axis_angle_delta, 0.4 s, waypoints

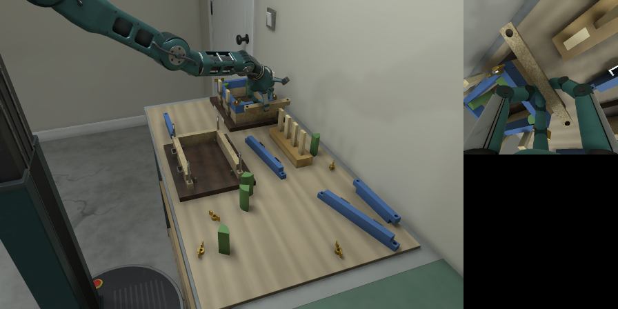R 694 226 127, 22 22 -95, -88 -37 -29, 10, tips 0 -6 147, 21 12 153, -7 4 148. Base. Camera 216 -878 709, 25 79 -56, 95 -31 -2

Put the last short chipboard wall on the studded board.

position: -2.7 -2.6 4.0; rotation: -0.98 0.09 0.20 2.8; thumb: 0.0 1.3 -0.8; index: -3.6 -2.1 -2.5; middle: 2.1 -1.2 -1.7
